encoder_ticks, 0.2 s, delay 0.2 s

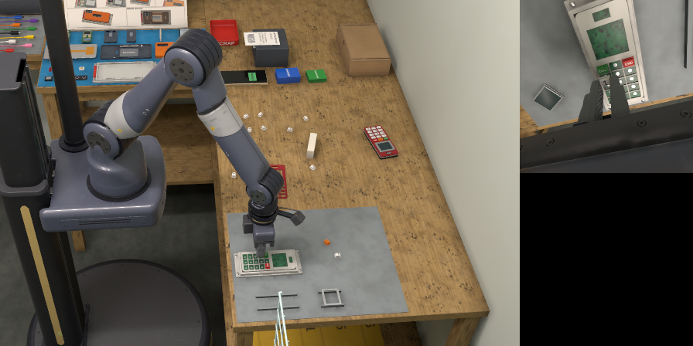R joints 32 44 100 1 37 -32, 405 -212 42, -1 1 -100, 0 -100 -1, 12. Torso joints 535. Base. Camera 223 -1339 1410, 11 71 -70, 99 -11 4
2410,2543,3183,2054,2473,1684,12,535,0,0,2048

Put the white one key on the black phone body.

2411,2553,3187,2054,2459,1685,9,535,0,0,2048
